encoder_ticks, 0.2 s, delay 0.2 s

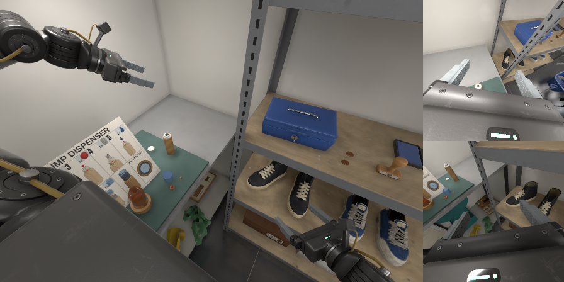R joints 7 23 -25 127 -45 -40 -135, 445 -46 187, 56 71 -43, 78 -62 0, 110. L joints 56 105 -48 113 -37 19 -90, 471 532 458, 75 -37 -55, -46 -89 -2, 100. Torso joints 841. Base. Head 33 46. Camera 118 44 738, 58 38 -72, 55 -84 0
2123,2307,1760,3495,1535,1598,511,110,2686,3245,1505,3339,1626,2265,1018,100,841,0,0,2048,2425,2570

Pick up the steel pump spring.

2123,2307,1760,3494,1535,1598,511,110,2631,3273,1472,3219,1607,2396,877,85,841,0,0,2048,2424,2570
